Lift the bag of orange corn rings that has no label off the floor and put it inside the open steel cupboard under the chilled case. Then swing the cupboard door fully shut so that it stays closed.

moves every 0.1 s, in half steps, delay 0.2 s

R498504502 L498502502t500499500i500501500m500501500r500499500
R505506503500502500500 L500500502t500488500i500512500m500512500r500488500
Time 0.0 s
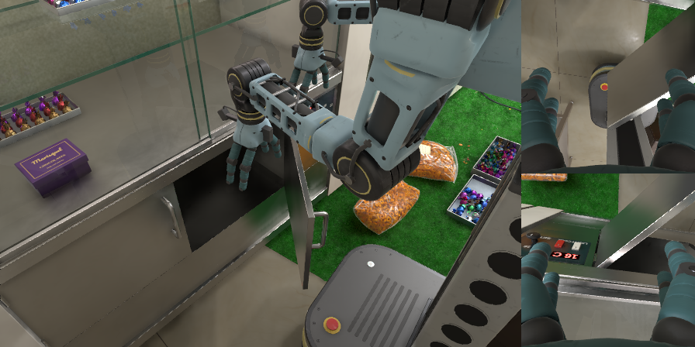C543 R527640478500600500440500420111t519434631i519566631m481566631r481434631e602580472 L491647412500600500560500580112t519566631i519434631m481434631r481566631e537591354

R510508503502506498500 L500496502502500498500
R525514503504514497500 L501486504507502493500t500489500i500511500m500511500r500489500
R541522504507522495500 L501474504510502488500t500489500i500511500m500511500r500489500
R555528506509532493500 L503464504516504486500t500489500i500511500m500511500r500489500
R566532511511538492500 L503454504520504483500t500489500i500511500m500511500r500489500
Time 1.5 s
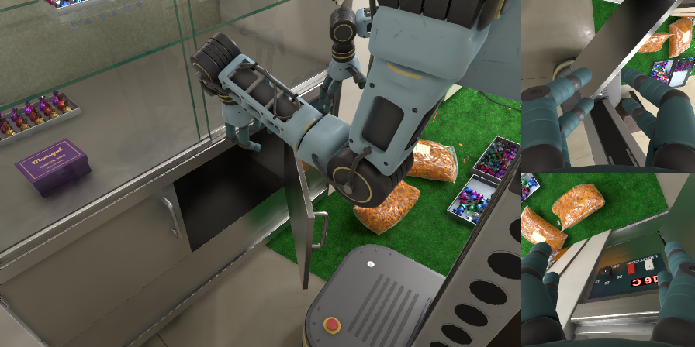C543 R557651490517598512406520473111t519434631i519566631m481566631r481434631e620580470 L493623413529591531559457569026t519521631i519478632m481478632r481522632e533592350

R568524553511544492500 L503446504523506477500t500491497i500513496m500513496r500487496e472502474
R568522551511544492500 L505446505521504477500t500498500i500505499m500505499r500495499e474502473
R568522551511544492500 L503446506521504479500t500494498i500511496m500511496r500489496e474502473
R570520551511544492500 L503446506523504479500t500505502i500495502m500495502r500505502e476500473
R570520551511544492500 L503446504523504479500e476500471
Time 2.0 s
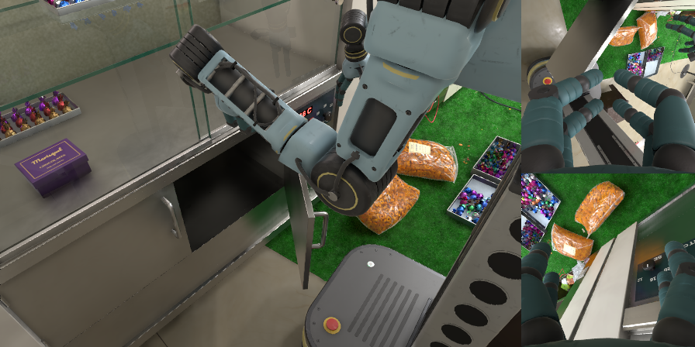C543 R571654500526596513403526504111t519434631i519566631m481566631r481434631e624579470 L494612414542580543553440559010t519514629i519488629m481488629r481513629e527592347

R571520548511544492500 L505446503523504477500e478498471
R571518546513544492500 L505450503523504479500e478498471
R571518546513544492500 L503454506522504481500e478498471
R573516546513544492500 L503462506518504483500e480498471
R573516546513544492500 L501472504512504488500e484498472
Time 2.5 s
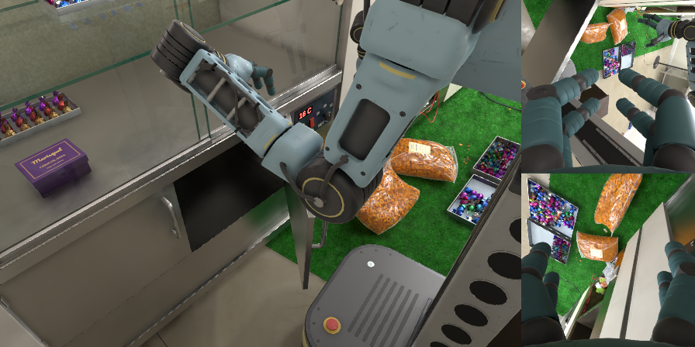C543 R585657509534593511411529534111t519434631i519566631m481566631r481434631e627578470 L495600414554565553545424547019t519518631i519483631m481483631r481518631e521592343

R571516544513542494500 L501482504507502491500e491498477
R566514541511538494500
R555512535509532495500
R542510526507524495500
R525508517
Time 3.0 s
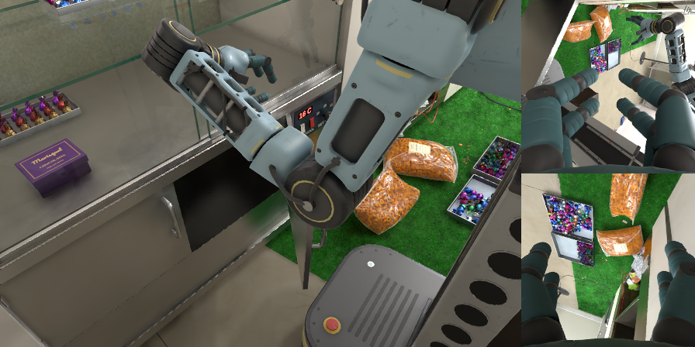C543 R599659516541591508425528560111t519434631i519566631m481566631r481434631e629577470 L496596414558559556541419543019t519518631i519482631m481482631r481518631e518591341

R512508510
hold
R501506504500502500500
hold
hold
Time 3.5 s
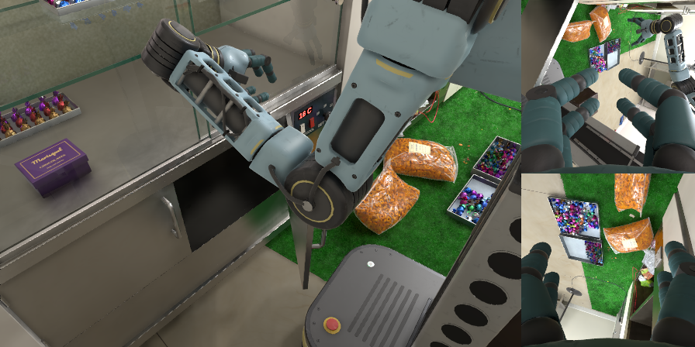C543 R602660518542590508429528565111t519434631i519566631m481566631r481434631e629577470 L496596414558559556541419542019t519518631i519482631m481482631r481518631e518591341

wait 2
R499506504
R499510506 L499506506
R497510508
hold
R499508506
hold
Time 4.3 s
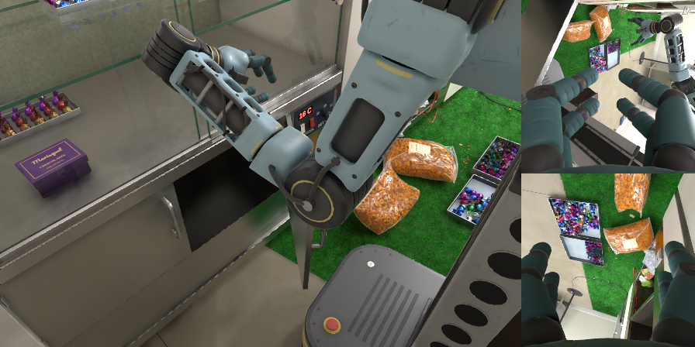C543 R602660518542590507429528565111t519434631i519566631m481566631r481434631e628577470 L496596415558559556541419542019t519518631i519482631m481482631r481518631e518591341

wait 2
L499504504
R499510504 L499508504
R499520504e515512494 L499518504e507518489
R499532504e515526494 L499530504e507530489
R499546504e518540495 L499544504e507546489
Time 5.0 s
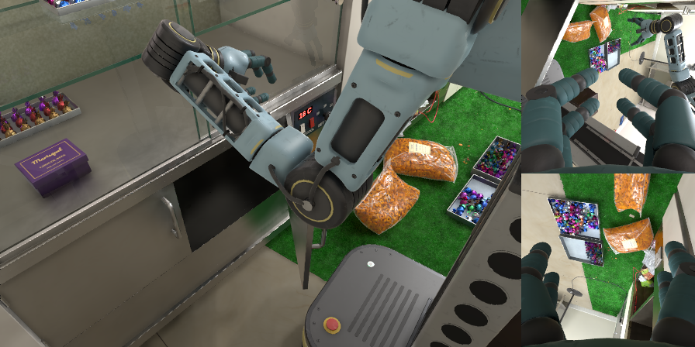C543 R602661519542590507429528565111t519434631i519566631m481566631r481434631e628578470 L495597415558559556541419542019t519518631i519482631m481482631r481518631e518591341

R499558504e516550496 L499554504e506554487
R499570504e511556494 L500566502e508560485
R499574504e509560495 L500572502e508562485
R499574504e509560495 L500572502e508562487
R501570504e513558494 L498568502e507562489
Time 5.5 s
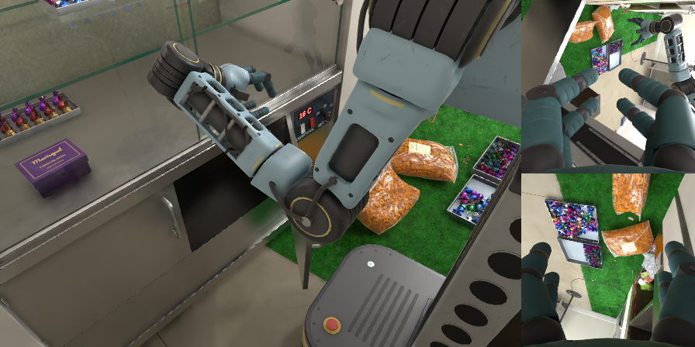C543 R602671519542590507429528565111t519434631i519566631m481566631r481434631e627588470 L496607415558559556541419542019t519518631i519482631m481482631r481518631e519601341

R501566504e515558494 L499564504e507562489
R500566502e515558494 L499562504e507562489
R498562502e516556496 L501558504e505560489
R498564502e516556496 L500560502e507560489
R499564504e514556496 L498562502e507560489
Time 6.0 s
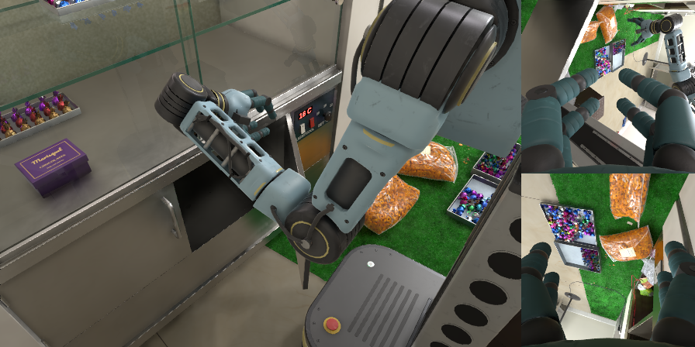C543 R602684518542590507429528565111t519434631i519566631m481566631r481434631e627600470 L496620415558559556541419542019t519518631i519482631m481482631r481518631e519613341

R499562504e516556496 L498560502e507560489
R499564504e514556496 L498560502e505560491
R499564504e514556496 L499560504e505560489
R501564504e514556496 L501562504e507560489
R501562504e516554496 L501562504e507560489
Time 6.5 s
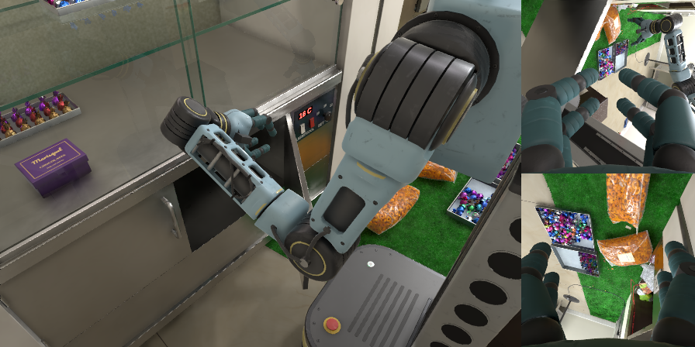C543 R602695519542590507429528565111t519434631i519566631m481566631r481434631e627611470 L495631415558559556541419542019t519518631i519482631m481482631r481518631e519624341

R500560502e516554496 L500560502e507560491
R498562502e516554496 L498558502e505560491
R498564502e514556496 L498560502e505560491
R499564504e514556496 L498560502e505560491
R499564504e514556496 L498560502e505560491
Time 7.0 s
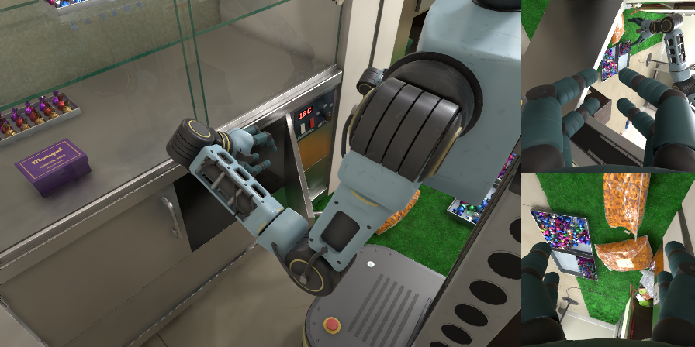C543 R602706518542590507429528565111t519434631i519566631m481566631r481434631e627622470 L496642415558559556541419542019t519518631i519482631m481482631r481518631e519635341

R499558504e518554497 L500556502e503560492
R500548502e520550497 L501546504e503556493
R500536502e520536497 L501534504e503542493
hold
L498510502
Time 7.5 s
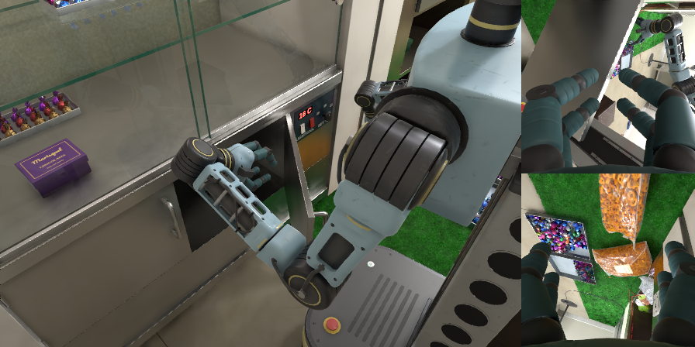C543 R602716518542590507429528565111t519434631i519566631m481566631r481434631e628633470 L496652415558559556541419542019t519518631i519482631m481482631r481518631e519646341

hold
hold
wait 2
R499512504e512504498 L500510502e505508491
R499522504e512514498 L500520502e505518491
R499534504e514526498 L500532502e505532491
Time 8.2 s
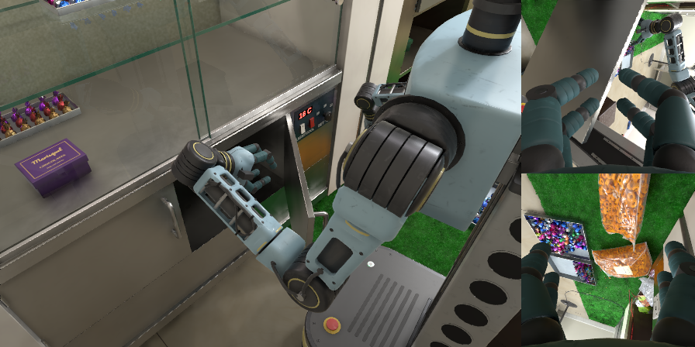C543 R602717519542590507429528565111t519434631i519566631m481566631r481434631e628634470 L495653415558559556541419542019t519518631i519482631m481482631r481518631e518647341

R500546502e514540496 L498544502e505544491
R500558502e512550496 L498558502e507552491
R500570502e507556495 L498568502e508558489
R498574502e506558497 L501570504e508560489
R498572502e508558497 L501570504e507560489
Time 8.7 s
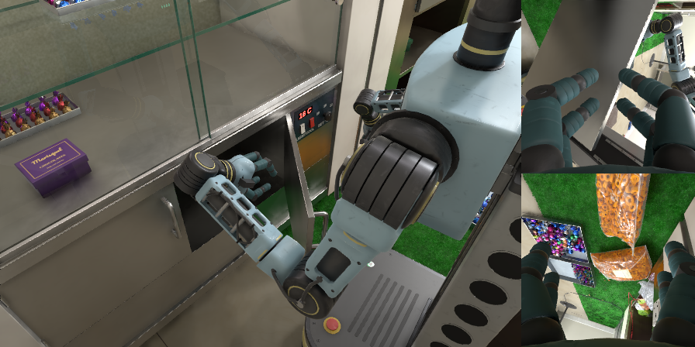C543 R602725519542590507429528565111t519434631i519566631m481566631r481434631e628642470 L495661415558559556541419542019t519518631i519482631m481482631r481518631e519655341

R498568502e510556497 L500566502e507560491
R500566502e512556496 L498564502e505560491
R501562504e514556496 L498560502e505560493
R501562504e514556498 L498560502e503560493
R498564502e512556498 L500562502e505560491
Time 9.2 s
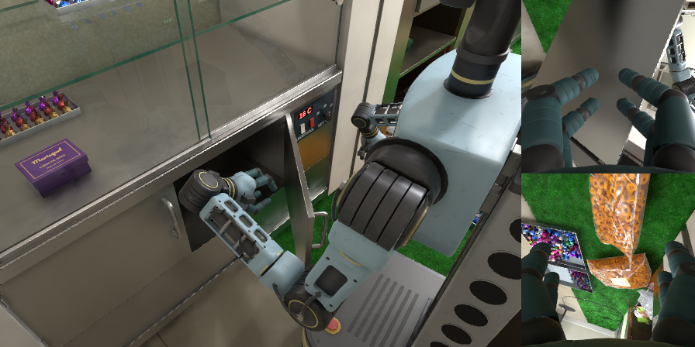C543 R602738519542590507429528565111t519434631i519566631m481566631r481434631e627654470 L495674415558559556541419542019t519518631i519482631m481482631r481518631e519667340

R498566502e510556497 L500564502e505560491
R498564502e512556496 L500560502e505560491
R500564502e512556496 L498560502e505560493
R500564502e512556498 L498560502e505560493
R500564502e512556498 L498562502e505560493
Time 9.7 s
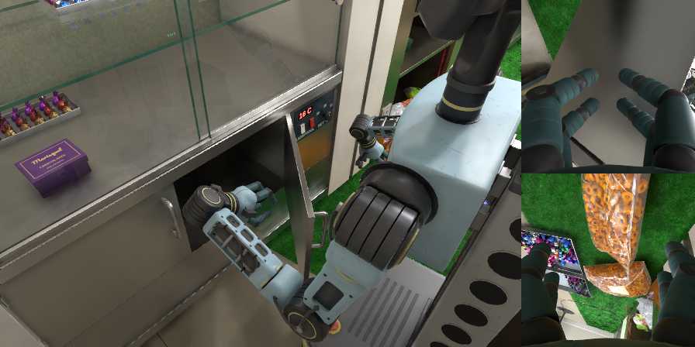C543 R602749519542590507429528565111t519434631i519566631m481566631r481434631e627665470 L496685415558559556541419542019t519518631i519482631m481482631r481518631e519678340

R498562502e512556498 L500560502e505560493
R498564502e512556498 L500562502e505560493
R500564502e512556498 L500562502e505560493
R500564502e512556498 L500562502e503560493
R500564502e512556498 L500562502e503560493
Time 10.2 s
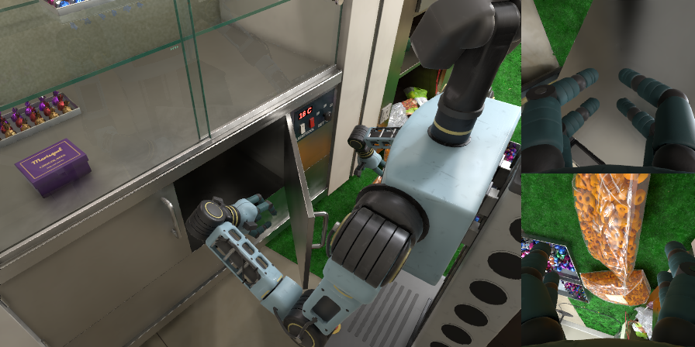C543 R602761519542590507429528565111t519434631i519566631m481566631r481434631e628677470 L495697415558559556541419542019t519518631i519482631m481482631r481518631e519690340

R498562502e512556498 L500560502e503560493
R498556502e514554498 L498554502e501560496
R498546502e518548499 L498544502e500556498
R500534502e516534500 L498532502e501540496
hold
